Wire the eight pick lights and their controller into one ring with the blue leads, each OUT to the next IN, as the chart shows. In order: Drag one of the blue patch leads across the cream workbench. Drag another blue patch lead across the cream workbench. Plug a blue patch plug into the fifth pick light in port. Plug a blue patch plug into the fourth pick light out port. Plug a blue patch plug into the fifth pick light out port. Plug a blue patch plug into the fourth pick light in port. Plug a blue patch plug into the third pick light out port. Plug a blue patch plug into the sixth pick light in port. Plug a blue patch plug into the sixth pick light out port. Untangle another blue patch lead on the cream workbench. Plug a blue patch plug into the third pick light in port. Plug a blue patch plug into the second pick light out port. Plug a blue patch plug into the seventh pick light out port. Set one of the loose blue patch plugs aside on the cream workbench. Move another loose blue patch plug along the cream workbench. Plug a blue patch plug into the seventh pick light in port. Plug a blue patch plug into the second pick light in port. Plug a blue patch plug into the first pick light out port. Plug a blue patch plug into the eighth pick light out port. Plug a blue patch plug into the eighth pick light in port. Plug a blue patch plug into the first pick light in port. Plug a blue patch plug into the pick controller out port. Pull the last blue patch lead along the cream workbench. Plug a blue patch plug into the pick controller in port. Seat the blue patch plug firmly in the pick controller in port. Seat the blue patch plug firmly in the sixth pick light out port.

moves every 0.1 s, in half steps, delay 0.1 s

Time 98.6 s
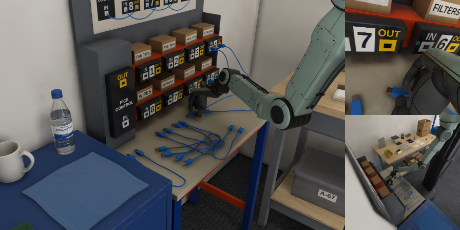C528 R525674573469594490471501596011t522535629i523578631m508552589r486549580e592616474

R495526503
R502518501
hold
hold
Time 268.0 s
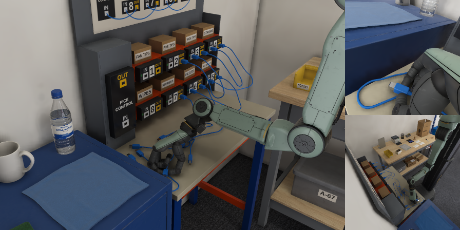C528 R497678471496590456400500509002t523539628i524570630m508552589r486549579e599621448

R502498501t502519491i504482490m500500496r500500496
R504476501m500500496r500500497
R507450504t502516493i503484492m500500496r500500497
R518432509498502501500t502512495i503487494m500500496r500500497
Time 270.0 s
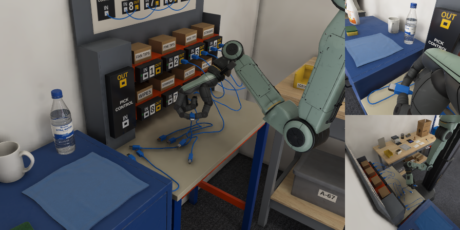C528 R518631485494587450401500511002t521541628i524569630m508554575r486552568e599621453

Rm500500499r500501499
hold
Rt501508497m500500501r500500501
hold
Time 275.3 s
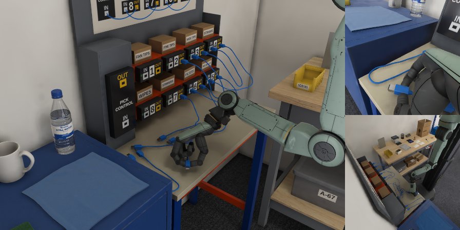C528 R518666475491589455402500519002t520540628i524569631m508555575r486552567e612621437

R531420523498510499500t504517492i504484491
R533424523498510499500t504519491i504482489m500500501
R537428524498512499500t504521490i504480488
R538436527498514499500
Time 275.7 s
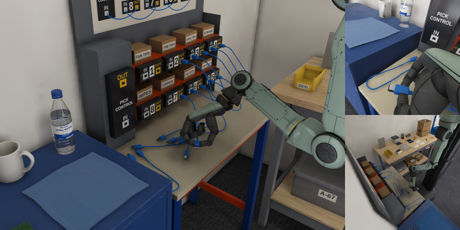C528 R525649480487589456404500528002t520541628i524568631m508555575r486552567e613621434

R540444529498514499500
R541452532498516499500
R543458532501518498500
R543460532501518498500
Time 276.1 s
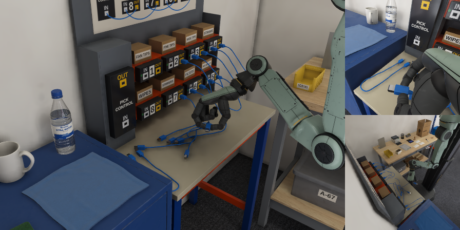C528 R534638487481588457409499540001t520541629i525569631m508555576r486552567e612621432

R543462532498516499500
R542466530498516499500
R536470528501514498500
R524480519501510498500
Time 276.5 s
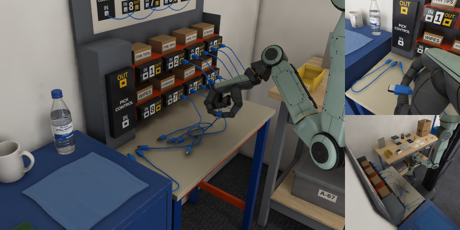C528 R543630493475588460414499552001t520541629i525569631m508555576r486552567e610621432

R510490509
Rt505519490i503482489
Rt504515493i502486492m500500499r500500499
Rt504510496i502490495
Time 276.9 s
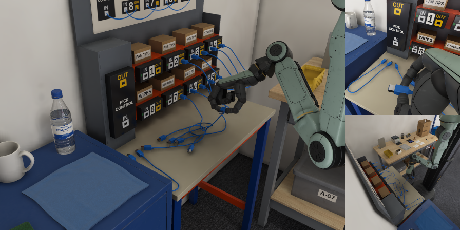C528 R544629494475588460415500553002t520541629i525569631m508555576r486552567e609621433

Ri502490495
hold
Rr500500501
hold
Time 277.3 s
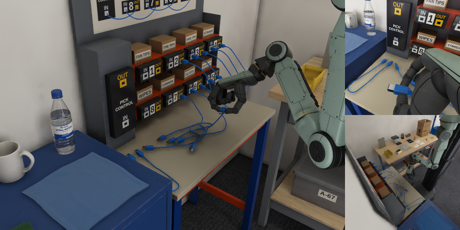C528 R544629494475588460415500553002t521540629i525569632m508555575r486552566e609621433

hold
hold
hold
hold
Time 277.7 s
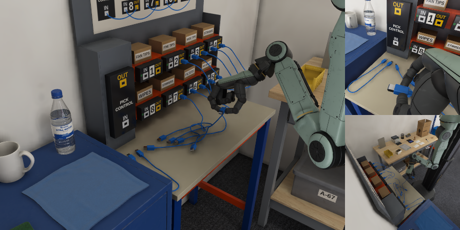C528 R544629494475588460415500553002t521540629i525569632m508555575r486552567e609621433

hold
hold
hold
hold
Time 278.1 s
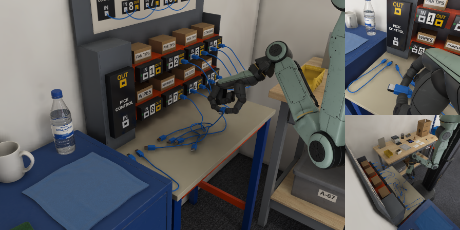C528 R544629494475588460415500553002t521540629i525569632m508555575r486552567e609621433

hold
R498524491500496500500
R492550483500490500500
R482568481498488501500t502512495i501489494m500499501r500499500
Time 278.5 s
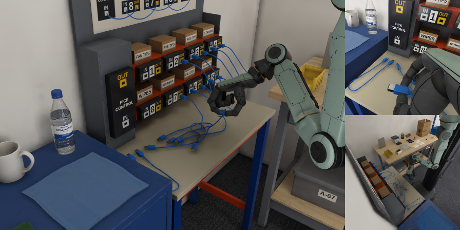C528 R543634493477588459413500550002t521540629i525569632m508555575r486552567e610620431

R476578481498486501500t503514494i502487493
R471580478499482502500t503516492i503485491
R468576473499482502500t503517491i503483490
R467570467502482501500t503519490i500482488
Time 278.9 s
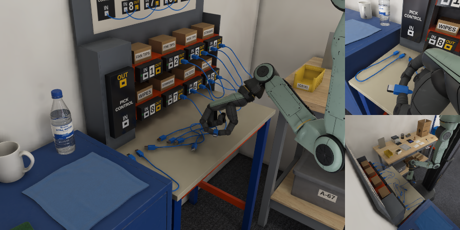C528 R537652487482587454407501538001t520540629i533567631m508554576r486552567e612620429

R469564461502480501500t505521489i496481488
R467560460502480501500
R464554464502482501500i502481488
R458548470502486501500t506521489
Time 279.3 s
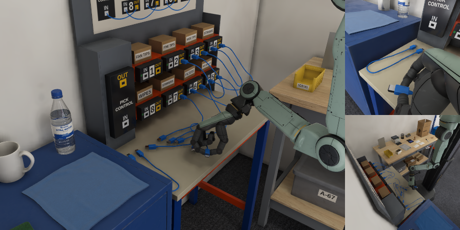C528 R530665479490588453403501523001t520541629i524568631m508554576r486552567e614620431

R452540479504490501500
R450534485504492501500
R456530486504494501500
R472528490
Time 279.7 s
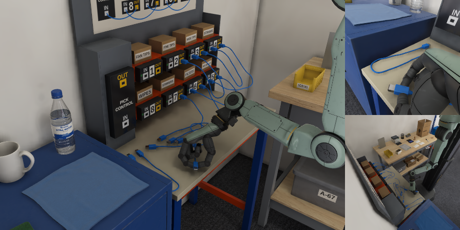C528 R520674475494589454401501516001t520541629i525568631m508554576r486552567e612621437

R485524494501500502500
R494512498
Rt505519490i503482490
R500502500t505520490i503482489
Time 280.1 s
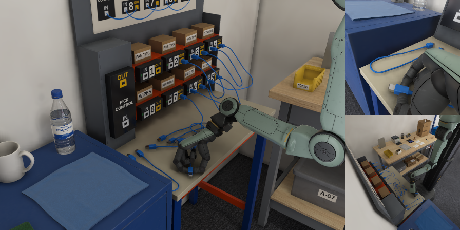C528 R518677474493589455401500516001t521541629i525568631m508554576r486552567e611621437

Rt504516492i502485491m500501499r500501500
Rt503511496i501490495r500501499
Rt501504499i498496498m500500499r500500499
Rt500500499i492501500m500499501r500499500
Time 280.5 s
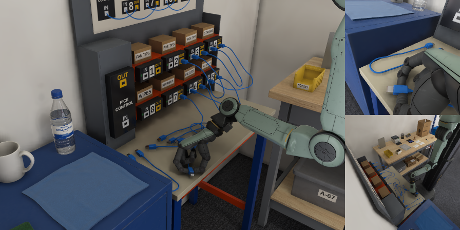C528 R518677474493589455401500516002t521540629i527569632m508554575r486552566e612621437

Rt500499500
Rt500499500i500500499
Rt500499500i500500499
Rt500497500i500502499
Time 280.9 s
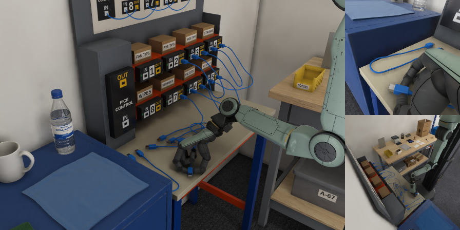C528 R518677474493589455401500516004t521539628i525571632m508553576r486551567e612621437

Rt500492502i499508499m500499504r500499504
Rt500490503i498510499m500500507r500498506
Rt500491502i498507499m500500507r500500508
Rt500494500i499501500m499500507r500499507
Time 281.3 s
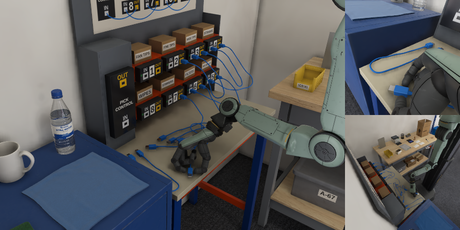C528 R518677474493589455401500516016t522532629i523580631m508553582r486550573e612621437

Rm499500506r500499506
R500498500m500499505r500498504
R502474499t500499500i500499500m500500503r500499503
R504446501500504500500t500502500m500500502
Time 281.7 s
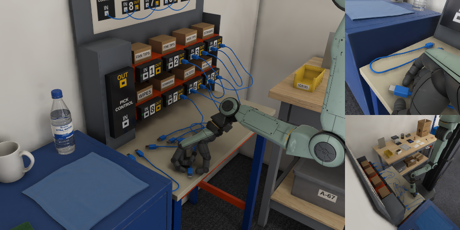C528 R519675474493589455401500516018t522528629i523579631m508552588r486548579e612621437

R504422516500514500500t500505500
R503410530500524500500t500505500
R500414539498530501500t500502499i500497499
R497428543498534501500t501507497i502491496m500500497r500500497
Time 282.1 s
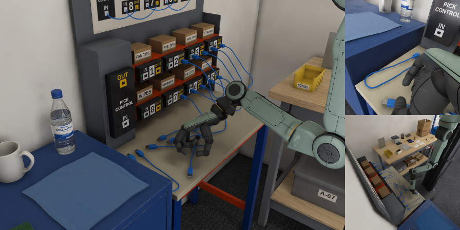C528 R519657480485589457405499532013t522533629i523578631m508552589r486548580e613621435

R497450545498536501500t500501500i500500499m500500501r501500500
R498470547498538501500t500501501i500503501m500500501r500500501
R498484547498538499500i499505502r500500502
R498492547500538500500
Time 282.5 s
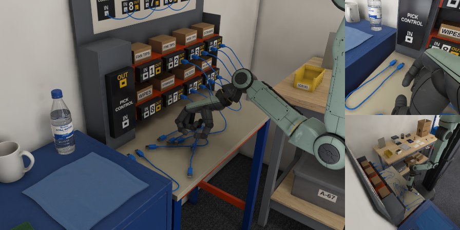C528 R518648490472588461418500558011t522535629i524578630m508552590r487548580e614621434

R498498545499536502500
R498502545499536502500
R498506545500538500500
R497510545500538500500
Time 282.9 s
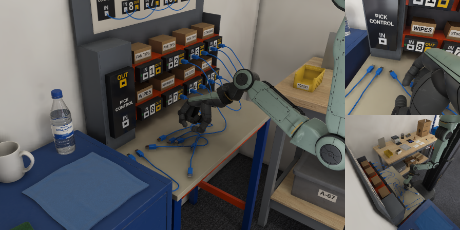C528 R517648501461587470438500578011t522535629i523578630m508552590r487548580e615620433

R497520545500538500500
R497530545500538500500
R497552543500538500500
R498570539502534501500
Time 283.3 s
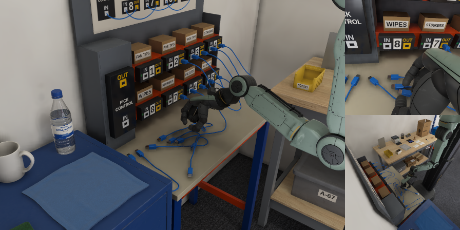C528 R516655512454587481463501593011t522535629i523578630m508552590r487548580e615620433

R498570524502522501500
R499558510502510501500
R501534504
R500512500
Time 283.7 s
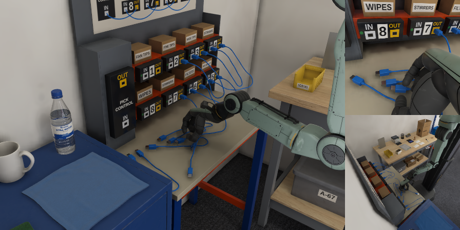C528 R516667515452586486472500596011t522535629i523578630m508552590r487548580e615620434

hold
hold
R496506509500494500500
R489514520500486500500
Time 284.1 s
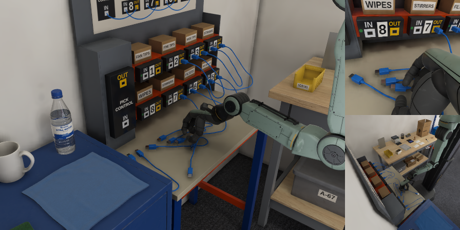C528 R516668516452586486471500596011t522535629i523578630m508552590r487548580e615621434

R483518525500480500500
R483520526500480500500
R485524525500482500500
R489528518500486500500
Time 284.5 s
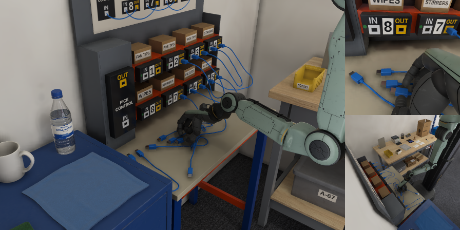C528 R512673521455587479457500590011t522535629i523578630m508552590r487548580e608621441

R494528509500492500500
R499524504
R502514501
hold
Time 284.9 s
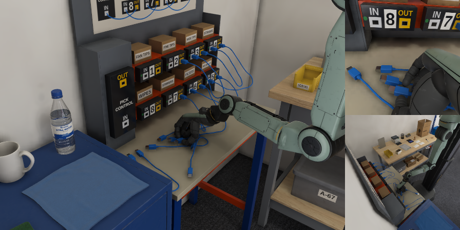C528 R511677523455586477454499589010t522535629i524577629m508552590r487548580e606621443

Ri499502502
hold
R502508499t500502500i499500502
R504508499t500505500i500497501
R504508501i500496501
Ri500496501
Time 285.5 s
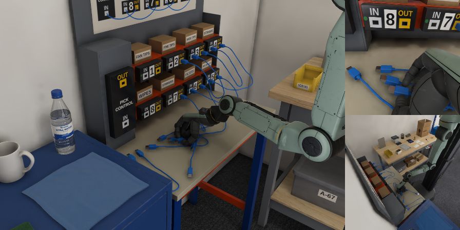C528 R511677523455587478454499589007t522538629i524575630m508552590r487548580e606621443

R505508497t500502500i500496501
Ri499501501
Rt501504497i501494497m500500498r500500498
Rt501512493i502486493m500500496r500500496
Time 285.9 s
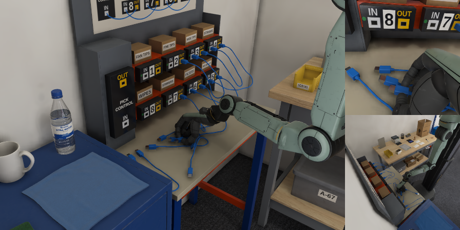C528 R512677523455587478454499589003t522540629i524573631m508552590r487548580e606621443

Rt502518490i503481490
Rt502517491m500500496r500500496
R501504496m500500496r500500497
R503486497498504499500t502518491i495484492m500500496r500500497
